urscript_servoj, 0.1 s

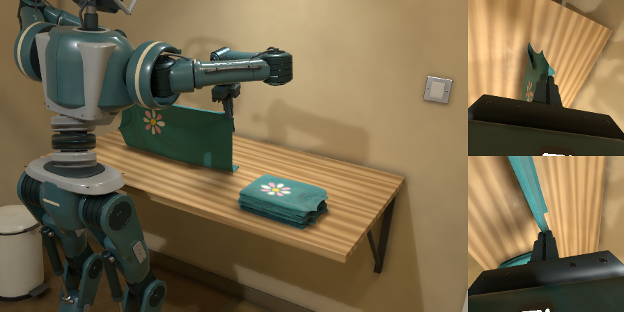R joints 103 56 -104 121 -104 76 -22, 454 -218 1028, 33 -1 -94, 94 -1 33, 3. L joints 118 52 -122 121 -100 66 -20, 453 217 1026, 34 0 -94, 94 1 34, 4. Torso joints 443. Base. Camera -1128 -1087 1544, 83 44 -35, 49 -87 7
servoj([1.7981, 0.9809, -1.8168, 2.1159, -1.8098, 1.3221, -0.3852]) # right
rq_move(247) # right
servoj([2.0613, 0.9131, -2.1355, 2.1194, -1.7381, 1.1467, -0.3442]) # left
rq_move(246) # left
set_torso([0.443])
set_base([0.000, 0.000, 0.0000])

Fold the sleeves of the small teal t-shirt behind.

servoj([1.7592, 1.0111, -1.8403, 2.1845, -1.8734, 1.3033, -0.3326]) # right
rq_move(252) # right
servoj([2.0292, 0.9372, -2.1605, 2.1916, -1.8166, 1.1367, -0.2732]) # left
rq_move(253) # left
set_base([0.000, 0.000, 0.0001])
